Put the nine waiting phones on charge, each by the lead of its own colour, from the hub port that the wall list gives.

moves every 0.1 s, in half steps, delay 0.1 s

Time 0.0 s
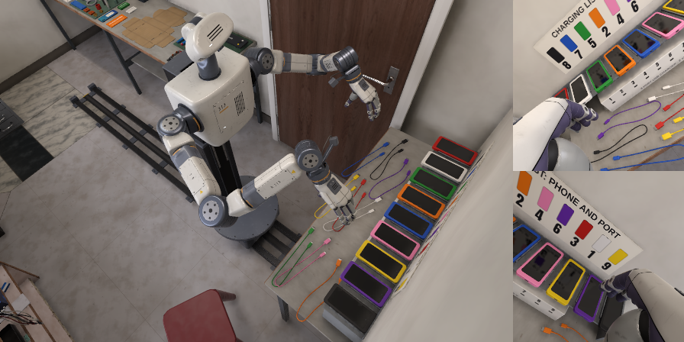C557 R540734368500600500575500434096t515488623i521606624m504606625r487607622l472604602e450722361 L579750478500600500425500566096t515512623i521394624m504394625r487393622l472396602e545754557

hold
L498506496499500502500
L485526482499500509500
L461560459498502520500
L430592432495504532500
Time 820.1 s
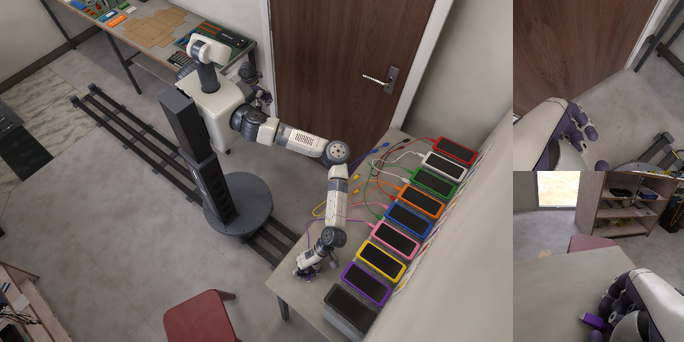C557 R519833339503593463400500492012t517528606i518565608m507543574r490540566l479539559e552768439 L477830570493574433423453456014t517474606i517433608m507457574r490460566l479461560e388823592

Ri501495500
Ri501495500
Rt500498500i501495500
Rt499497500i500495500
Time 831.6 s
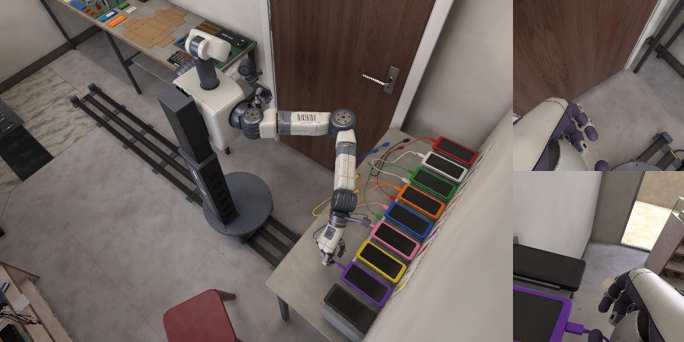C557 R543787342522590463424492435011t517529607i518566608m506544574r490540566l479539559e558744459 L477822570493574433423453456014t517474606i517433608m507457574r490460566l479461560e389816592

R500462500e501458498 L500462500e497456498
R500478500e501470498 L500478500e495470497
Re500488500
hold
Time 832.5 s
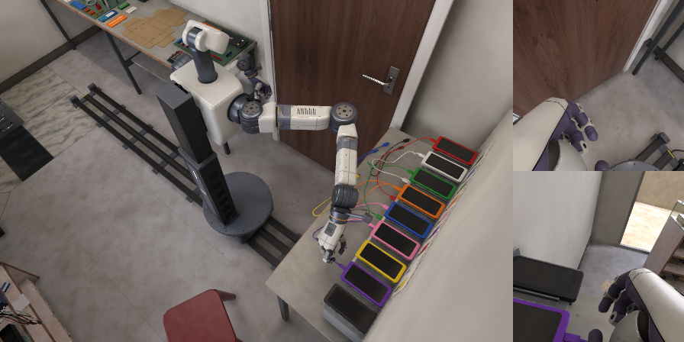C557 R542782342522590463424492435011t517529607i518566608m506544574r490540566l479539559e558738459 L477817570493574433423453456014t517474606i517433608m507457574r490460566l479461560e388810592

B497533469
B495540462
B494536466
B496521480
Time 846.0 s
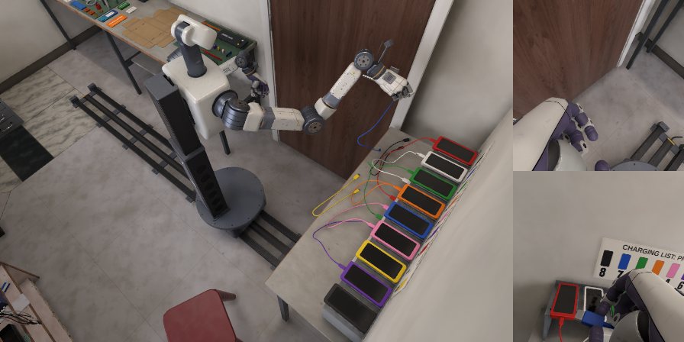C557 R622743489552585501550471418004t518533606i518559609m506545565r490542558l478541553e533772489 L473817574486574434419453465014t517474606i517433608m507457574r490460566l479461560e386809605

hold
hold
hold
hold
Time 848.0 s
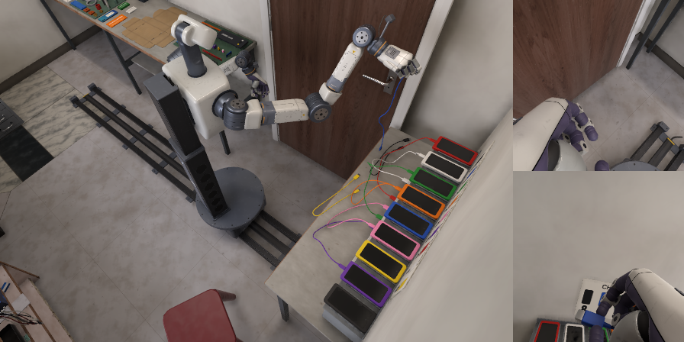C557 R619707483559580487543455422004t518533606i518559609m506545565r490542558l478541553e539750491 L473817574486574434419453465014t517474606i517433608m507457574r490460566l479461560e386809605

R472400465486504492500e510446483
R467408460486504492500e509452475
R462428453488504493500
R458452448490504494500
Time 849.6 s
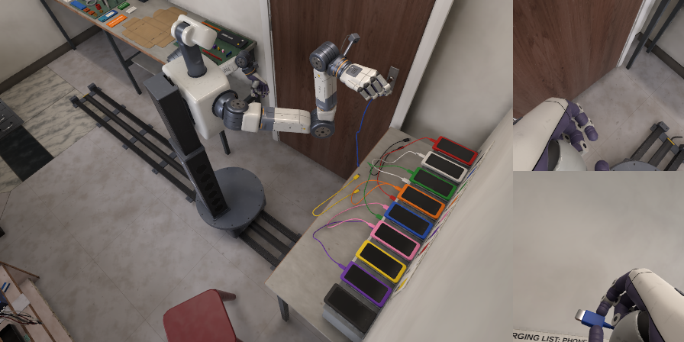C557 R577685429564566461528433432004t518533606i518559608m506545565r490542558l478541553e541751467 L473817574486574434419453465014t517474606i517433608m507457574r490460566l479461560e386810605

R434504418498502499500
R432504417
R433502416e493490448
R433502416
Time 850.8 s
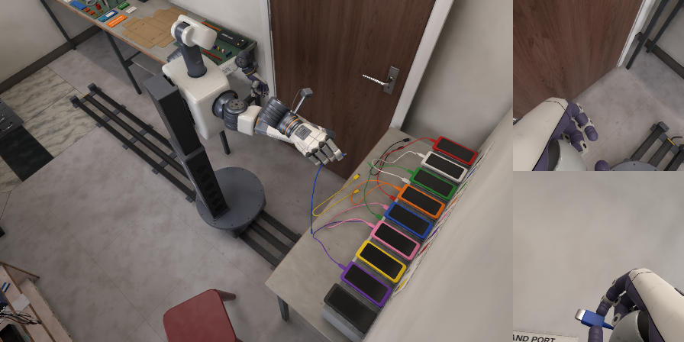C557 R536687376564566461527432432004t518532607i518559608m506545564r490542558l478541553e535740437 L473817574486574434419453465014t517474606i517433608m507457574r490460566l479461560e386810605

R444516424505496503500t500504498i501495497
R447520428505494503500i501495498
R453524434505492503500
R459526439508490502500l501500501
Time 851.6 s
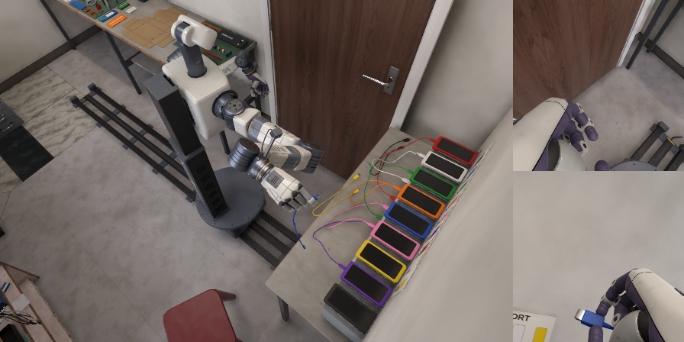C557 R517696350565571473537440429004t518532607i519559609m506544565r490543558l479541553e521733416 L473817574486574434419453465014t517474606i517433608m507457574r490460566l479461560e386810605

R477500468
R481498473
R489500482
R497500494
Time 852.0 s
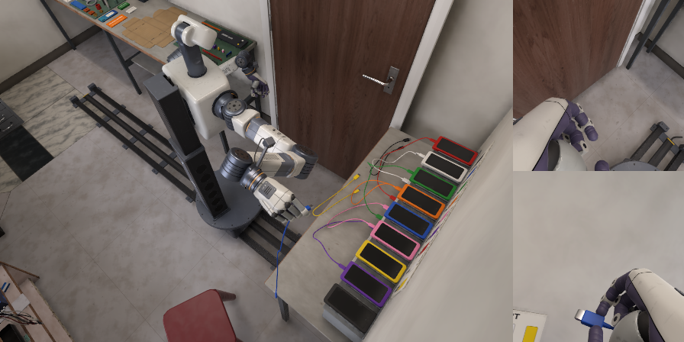C557 R513696344565571473537440429004t518532607i519559609m506545565r490543558l479541553e515733410 L473817574486574434419453465014t517474606i517433608m507457574r490460566l479461560e386810605

hold
hold
hold
hold
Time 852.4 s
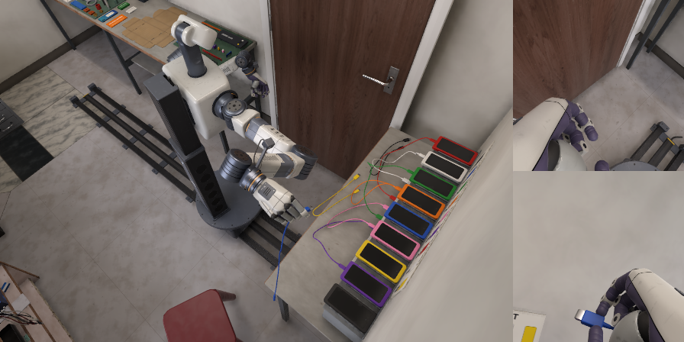C557 R513696343565571473537440429004t518532607i519559609m506545565r490543558l479541553e515733409 L473817574486574434419453465014t517474606i517433608m507457574r490460566l479461560e386810605

hold
R500500500
hold
hold
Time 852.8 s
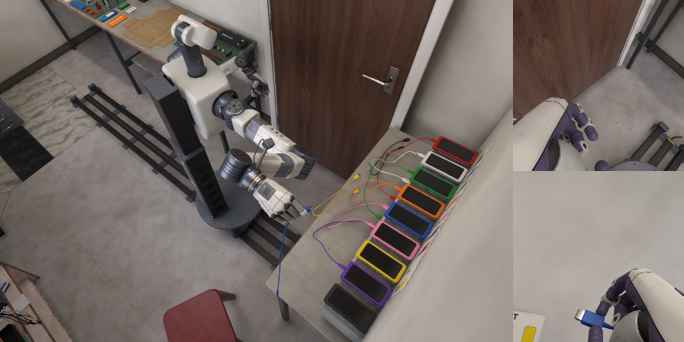C557 R513696343565571473537440429004t518532607i519559609m506545565r490543558l479541553e515733410 L473817574486574434419453465014t517474606i517433608m507457574r490460566l479461560e386810605

hold
hold
hold
hold
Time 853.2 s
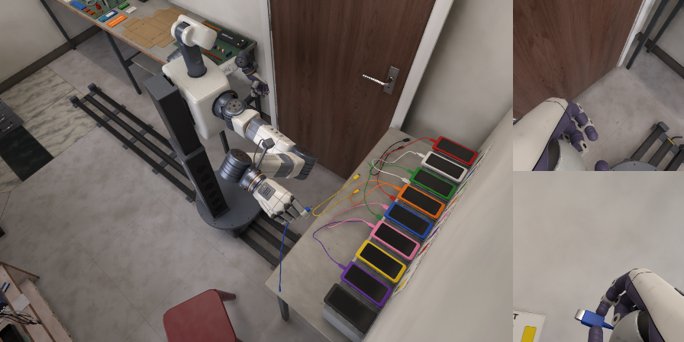C557 R513696343565571473537440429004t518532607i519559609m506545565r490543558l479541553e515733409 L473817574486574434419453465014t517474606i517433608m507457574r490460566l479461560e386810605

hold
hold
hold
hold
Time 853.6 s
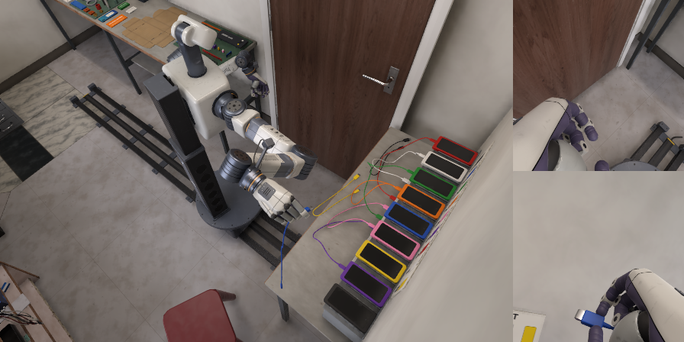C557 R513696343565571473536440429004t518532607i519559609m506545565r490543558l479541553e515733409 L473817574486574434419453465014t517474606i517433608m507457574r490460566l479461560e386810605

hold
hold
hold
hold
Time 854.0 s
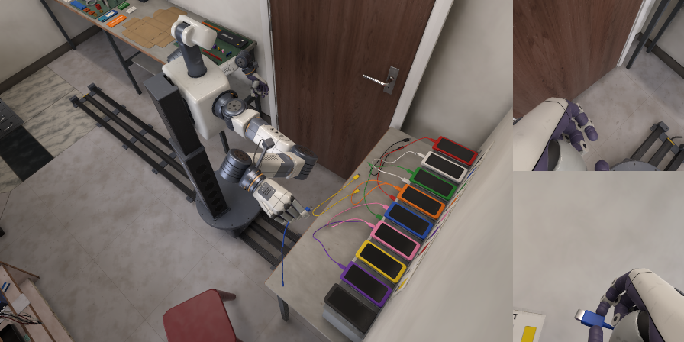C557 R513696343565571473536440429004t518532607i519559609m506545565r490543558l479541553e515733409 L473817574486574434419453465014t517474606i517433608m507457574r490460566l479461560e386810605

hold
hold
hold
hold
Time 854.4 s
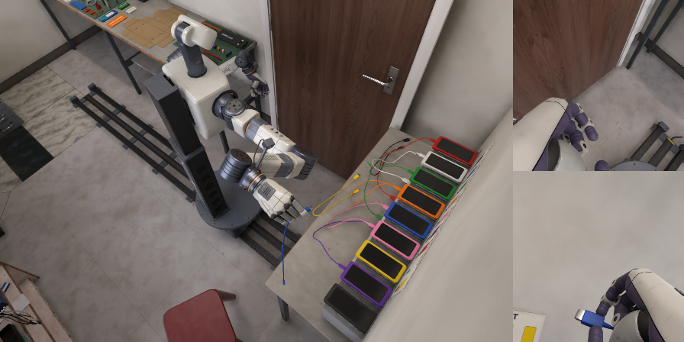C557 R513696343565571473536440429004t518532607i519559609m506545565r490543558l479541553e515733409 L473817574486574434419453465014t517474606i517433608m507457574r490460566l479461560e386810605

hold
hold
hold
hold
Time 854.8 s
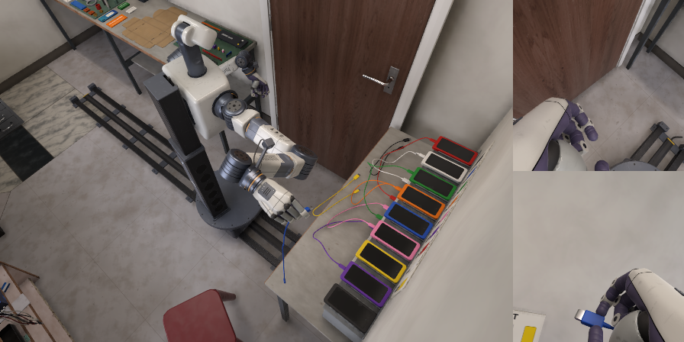C557 R513696343565571473536440429004t518532607i519559609m506545565r490543558l479541553e515733409 L473817574486574434419453465014t517474606i517433608m507457574r490460566l479461560e386810605

hold
hold
hold
hold
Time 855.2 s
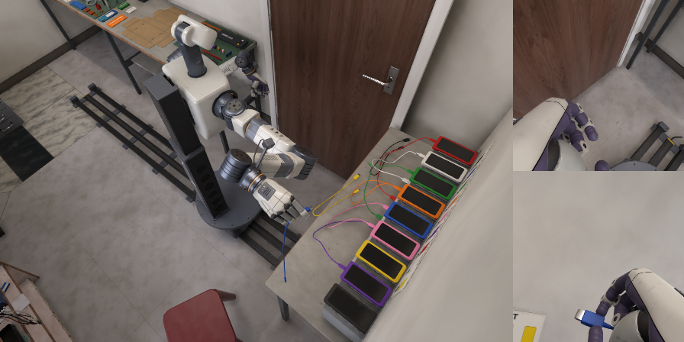C557 R513696343565571473537440429004t518532607i519559609m506545565r490543558l479541553e515733409 L473817574486574434419453465014t517474606i517433608m507457574r490460566l479461560e386810605

hold
hold
hold
hold
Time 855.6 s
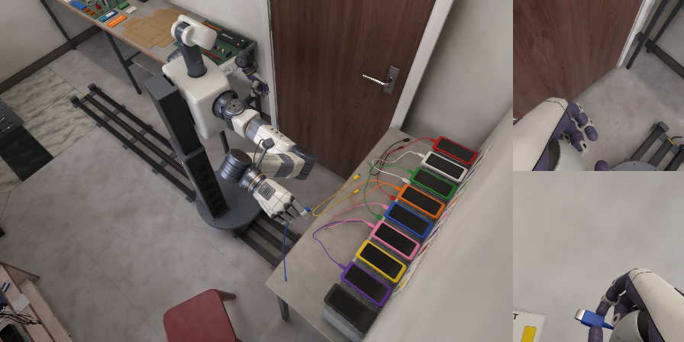C557 R513696343565571473537440429004t518532607i519559609m506545565r490543558l479541553e515733409 L473817574486574434419453465014t517474606i517433608m507457574r490460566l479461560e386810605

hold
hold
hold
hold
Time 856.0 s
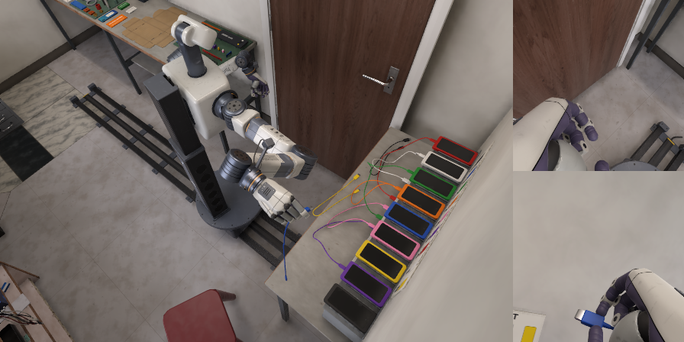C557 R513696343565571473537440429004t518532607i519559609m506545565r490543558l479541553e515733409 L473817574486574434419453465014t517474606i517433608m507457574r490460566l479461560e386810605

hold
hold
hold
hold
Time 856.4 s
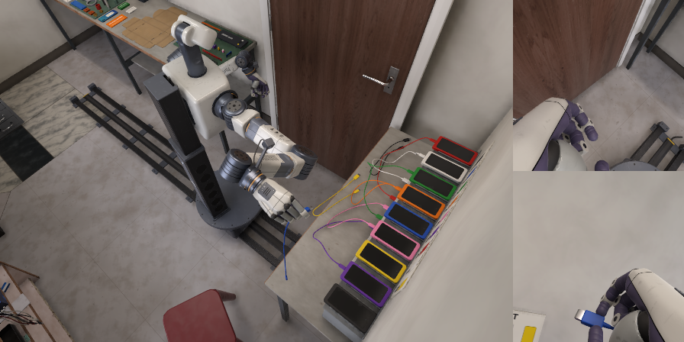C557 R513696343565571473536440429004t518532607i519559609m506545565r490543558l479541553e515733409 L473817574486574434419453465014t517474606i517433608m507457574r490460566l479461560e386810605

hold
hold
hold
hold
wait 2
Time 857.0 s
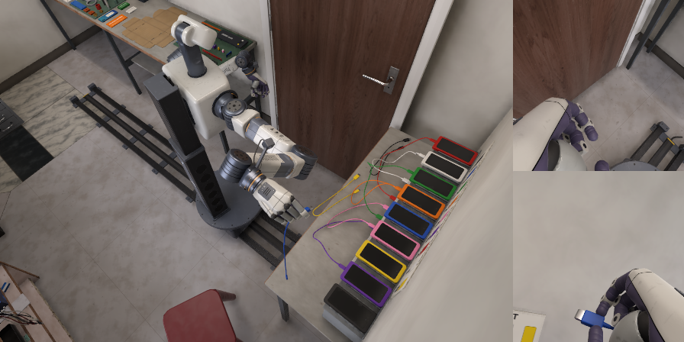C557 R513696343565571473537440429004t518532607i519559609m506545565r490543558l479541553e515733409 L473817574486574434419453465014t517474606i517433608m507457574r490460566l479461560e386810605

hold
hold
R499538497507498504500
R500576496515496506500
R511596509518496508500
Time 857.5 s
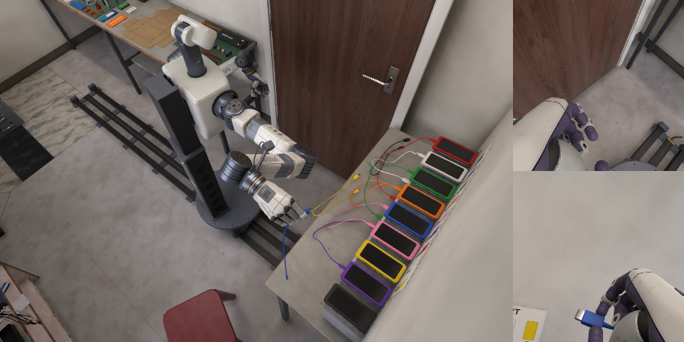C557 R512701343564573476538443428004t518532607i519559609m506545565r490543558l479541553e516733410 L472817574486574434419453465014t517474606i517433608m507457574r490460566l479461560e386810605

R525594526517498510500t500505497
R538588542517500510500i500494497m500500499r500500499l500500499
R544578553517502510500t501506497i501493497m500500498r500500498
R545574558516506509500t500507497i501492496
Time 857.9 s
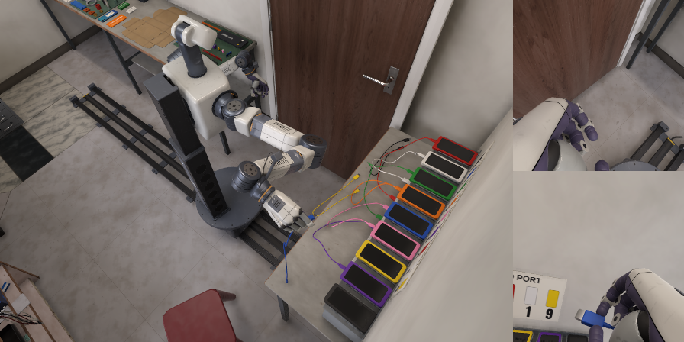C557 R518720349560579486542454421004t518533606i518559609m506545565r490543558l478541552e525733421 L473817574486574435419453465014t517474606i517433608m507457574r490460566l479461560e386810605

R546572561517510507500t501508496l500501499
R548568562515516506500i502491495
R549568563513518505500r500501499
R548568565512520507500
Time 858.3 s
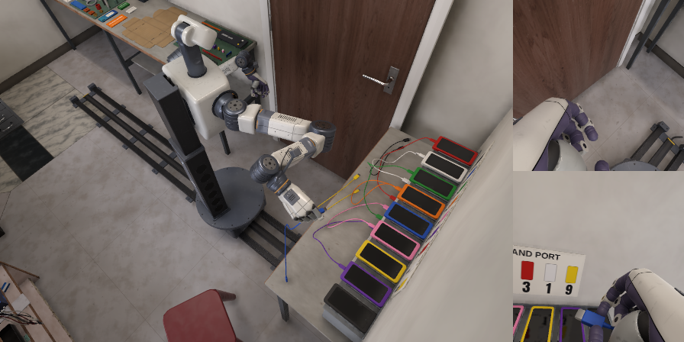C557 R527735362556583490536465414004t518533606i518559608m506545563r490543556l478542551e536737440 L473817574486574435419453465014t517474606i517433608m507457574r490460566l479461560e386810605

R550568566513520505500t500507497i501492496m500501499
R550568566513522505500
R549568563513524505500
R549570560512526503500t500506497i501493496
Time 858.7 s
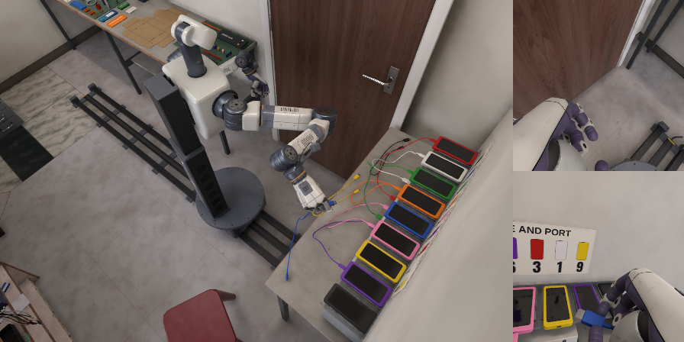C557 R537750376551585489523474406005t518533606i518559609m506545562r490543556l478542551e542746465 L473817574486574435419453465014t517474606i517433608m507457574r490460566l479461560e386810605

R550572558512530503500t500503498i501495498e482550624
R549574556512534503500m500499501r500499501l501499501e472546618
R549576551512536500500m500499502
R548576546512536500500t500504498i501494497
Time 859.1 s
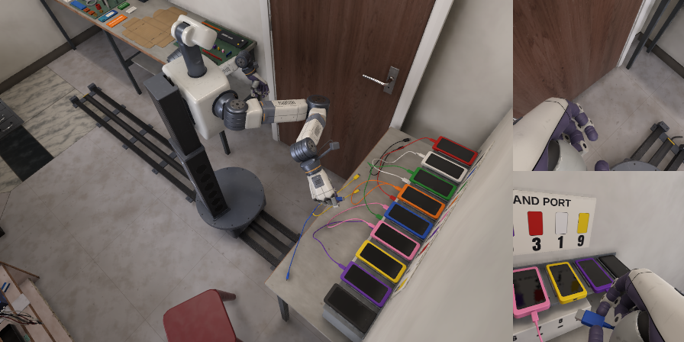C557 R547765388547587486502483401004t518533606i518559609m506545563r490543556l478542551e538756490 L473817574486574434419453465014t517474606i517433608m507457574r490460566l479461560e386810605

R544572539512536500500t500503498i501495497
R542572536512538500500m500500501r500500501
R541572533510540499500
R543576529508540498500l500500501
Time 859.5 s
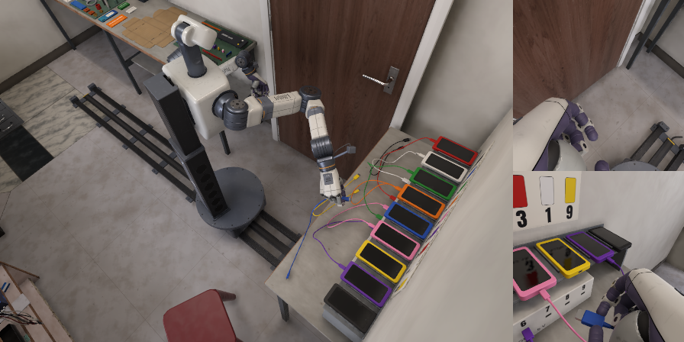C557 R557783397543588480472492404004t518533606i518559608m506544565r490542558l479541552e530759510 L473817574486574434419453465014t517474606i517433608m507457574r490460566l479461560e386810605

R543584525508538498500
R540592514506536497500t500504498
R540596502504536498500
R536598493503534499500
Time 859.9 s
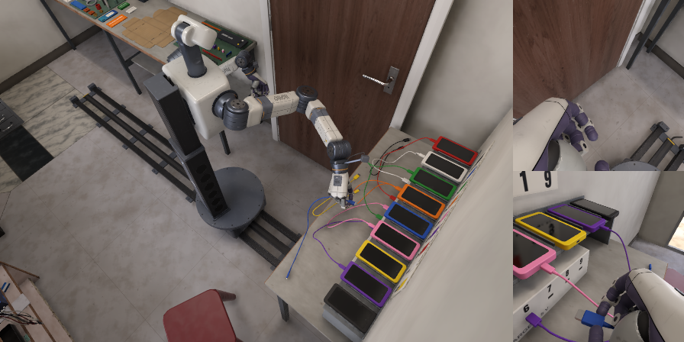C557 R565799400539589474451496413004t518533606i518559608m506544565r490542558l478541553e528763512 L473817574486574434419453465014t517474606i517433608m507457574r490460566l479461560e386810605

R533596487503530499500i501494497m500500499r500500499l500500499
R524582482501522498500t500505498i501493497
R514562476501514498500t500506497i501492496m500500498r500501498
R495540460500508500500t500507497l500501499
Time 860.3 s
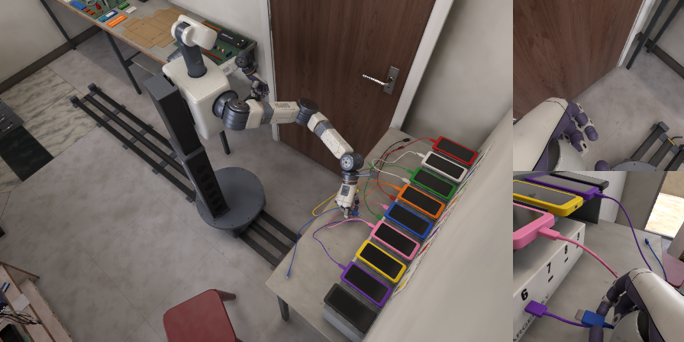C557 R571817397533589468435497424004t518533606i518559609m506544564r490542557l478541552e527773504 L473817574486574434419453465014t517474606i517433608m507457574r490460566l479461560e386810605

R482524446t500504498i501494497
R479510440t500503499i501495498
R482504446m500500501r500499501l501499501
R489502466m500500502
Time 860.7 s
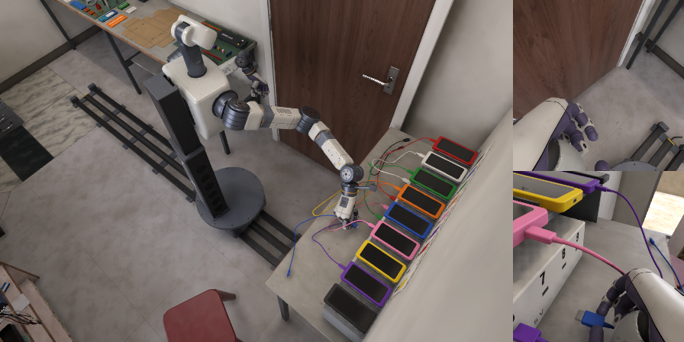C557 R568822386532589467434497425004t518533606i518559609m506544563r490543556l478542551e528777495 L473817574486574434419453465014t517474606i517433608m507457574r490460566l479461560e386810605

R495500488t500504498
hold
hold
hold
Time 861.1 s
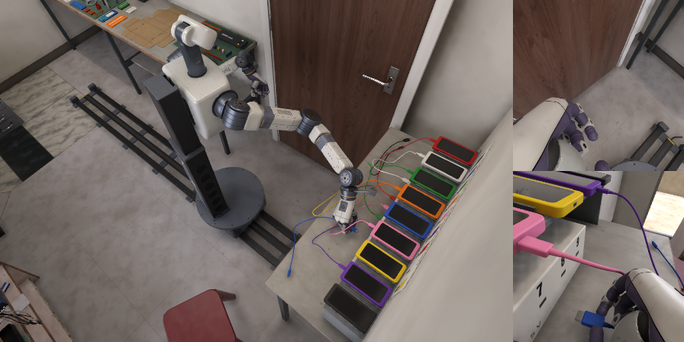C557 R567822383533589468434497425004t517533606i518559609m506544565r490542557l478541552e529778492 L473817574486574434419453465014t517474606i517433608m507457574r490460566l479461560e386810605

hold
hold
hold
hold
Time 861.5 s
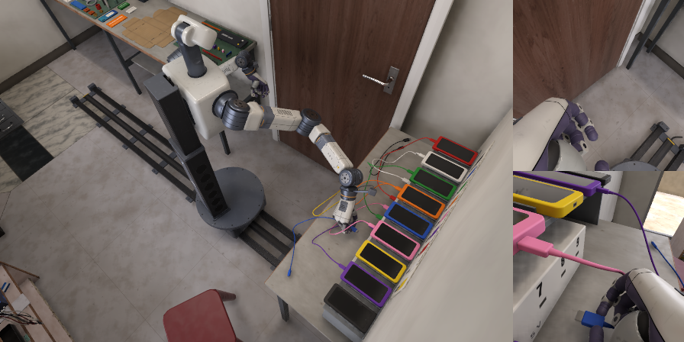C557 R567822383532589467434497425004t517533606i518559609m506544565r490542557l478541552e529778492 L473817574486574434419453465014t517474606i517433608m507457574r490460566l479461560e386810605

hold
hold
hold
hold
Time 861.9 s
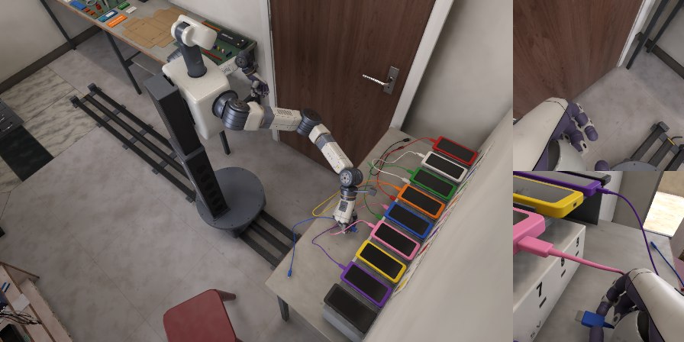C557 R567822383532589467434497425004t517533606i518559609m506544565r490542557l478541552e529778492 L473817574486574434419453465014t517474606i517433608m507457574r490460566l479461560e386810605

hold
hold
hold
hold
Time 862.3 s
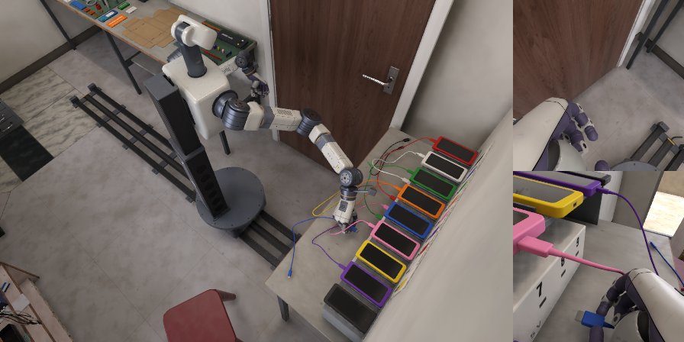C557 R567822383532589467434497425004t517533606i518559609m506544565r490542557l478541552e529778492 L473817574486574434419453465014t517474606i517433608m507457574r490460566l479461560e386810605

hold
hold
hold
hold
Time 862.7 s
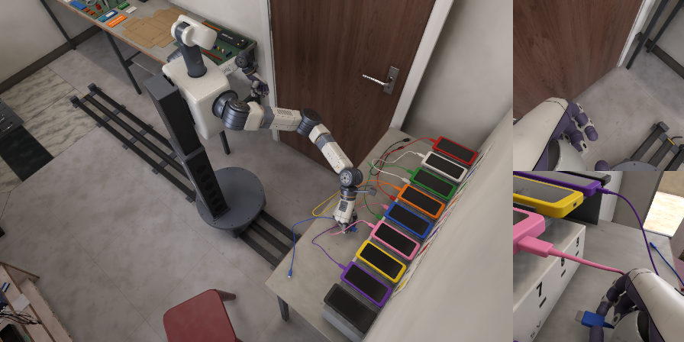C557 R567822383532589467434497425004t517533606i518559609m506544565r490542557l478541552e529778492 L473817574486574434419453465014t517474606i517433608m507457574r490460566l479461560e386810605

hold
hold
hold
hold
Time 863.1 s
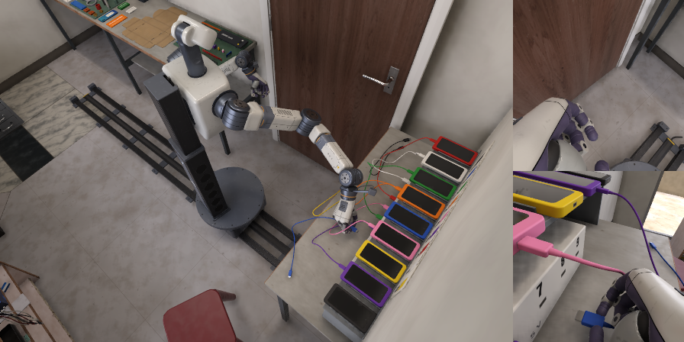C557 R567822383532589467434497425004t517533606i518559609m506544565r490542557l478541552e529778492 L473817574486574434419453465014t517474606i517433608m507457574r490460566l479461560e386810605

hold
hold
hold
hold
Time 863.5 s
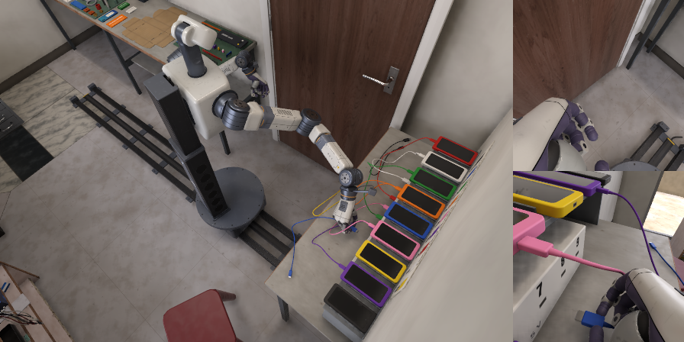C557 R567822383532589467434497425004t517533606i518559609m506544565r490542557l478541552e529778492 L473817574486574434419453465014t517474606i517433608m507457574r490460566l479461560e386810605

hold
hold
hold
hold
